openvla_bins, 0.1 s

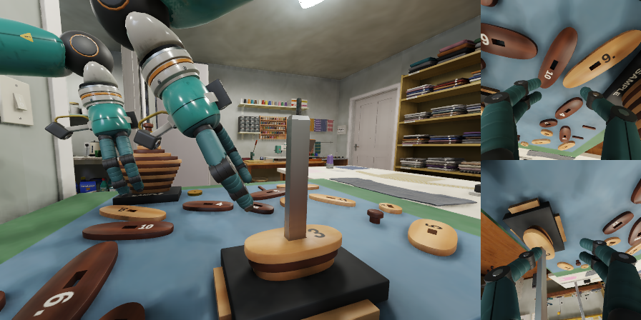R 0 37 224, 50 84 21, -8 -20 98, 58, tips 0 -38 145, 12 37 147, -12 37 146. L -213 44 317, 23 96 15, -48 -3 88, 60, tips 0 39 146, 12 -38 147, -12 -38 147. Base. Head 0 5. Camera 1035, 0 -100 -9

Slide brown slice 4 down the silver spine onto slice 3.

135 123 147 128 128 128 117 128 128 128 128 128 128 128 128 128 148 128 144 130 145 119 123 128 128 128 128 128 128 128 128 128 128 128 128 128 128
